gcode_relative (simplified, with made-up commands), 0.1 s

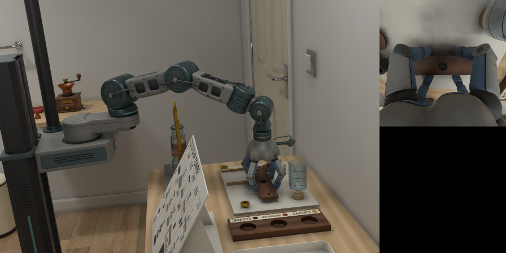R 649 -327 42, 1 8 -100, -80 -60 -5, 78, tips 0 -49 157, 49 0 157, 0 49 157, -49 0 157. Base. Camera 177 -1686 692, 16 94 -29, 98 -20 -8

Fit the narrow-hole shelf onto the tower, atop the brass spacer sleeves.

G91 G1 X-0.1 Y0.1 Z6.6 A0.0 B0.0 C0.0 S63.5
